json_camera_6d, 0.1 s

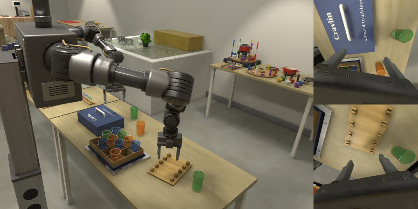R 54 249 1183, -5 91 41, 100 7 -2, 76. L -275 -24 1621, -4 91 41, 93 -12 35, 110. Base. Camera 1654, 4 -91 -41
{"right": {"position": [0.054, 0.249, 1.183], "rotation": [0.051, -0.411, 0.910, 0.997, 0.070, -0.025], "gripper": 0.076}, "left": {"position": [-0.275, -0.024, 1.621], "rotation": [-0.370, -0.397, 0.840, 0.928, -0.117, 0.354], "gripper": 0.110}, "base": [0.000, 0.000, 0.000]}

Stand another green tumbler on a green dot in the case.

{"right": {"position": [0.112, 0.260, 1.167], "rotation": [0.052, -0.416, 0.908, 0.998, 0.064, -0.027], "gripper": 0.076}, "left": {"position": [-0.275, -0.024, 1.621], "rotation": [-0.370, -0.397, 0.840, 0.928, -0.117, 0.354], "gripper": 0.110}, "base": [0.000, 0.000, 0.000]}
